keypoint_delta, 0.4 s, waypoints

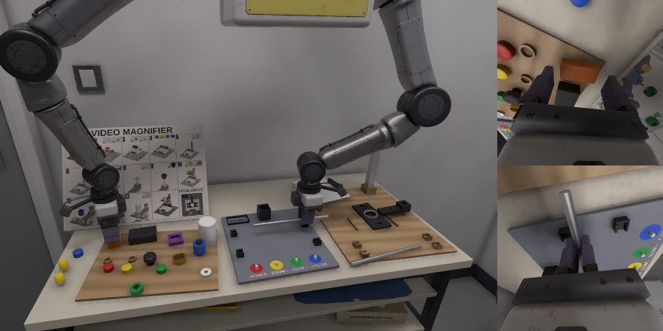R 180 526 785, 0 100 0, 22 0 -98, 10. L -392 531 732, 0 100 0, -37 0 93, 80. Base. Camera 584, 0 41 91, 100 -1 0

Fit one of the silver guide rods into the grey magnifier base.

R442508508499500496498500505 L500500500 B500500500
